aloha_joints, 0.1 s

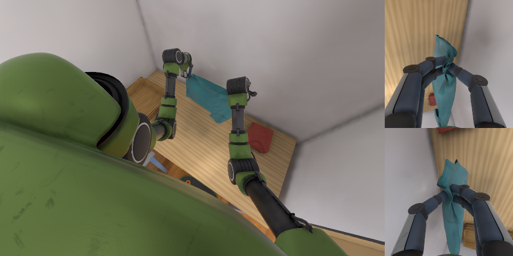R joints -36 31 89 -32 -72 -147, 656 96 362, 29 -1 -96, -96 1 -29, 3, tips 0 -8 145, 12 10 147, -12 12 146. L joints 26 25 100 23 -72 157, 659 437 360, 29 -1 -96, 96 -1 29, 0, tips 0 4 144, 12 -13 145, -12 -12 146. Torso joints 774. Base. Camera 88 37 960, 38 25 -89, 55 -84 0
[0.453, 0.430, 1.749, 0.404, -1.264, 2.748, 0.00, 0.000, 0.004, 0.144, 0.012, -0.013, 0.145, -0.012, -0.012, 0.146, -0.627, 0.545, 1.558, -0.559, -1.259, -2.573, 0.02, 0.000, -0.008, 0.145, 0.012, 0.010, 0.147, -0.012, 0.012, 0.146, 0.774, 0.000, 0.000, 0.000]

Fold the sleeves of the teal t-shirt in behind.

[0.440, 0.481, 1.715, 0.404, -1.239, 2.757, 0.00, 0.000, -0.016, 0.132, 0.012, 0.002, 0.139, -0.012, 0.006, 0.138, -0.609, 0.589, 1.526, -0.562, -1.229, -2.584, 0.00, 0.000, 0.016, 0.131, 0.012, -0.011, 0.137, -0.012, -0.004, 0.138, 0.774, 0.000, 0.000, 0.000]
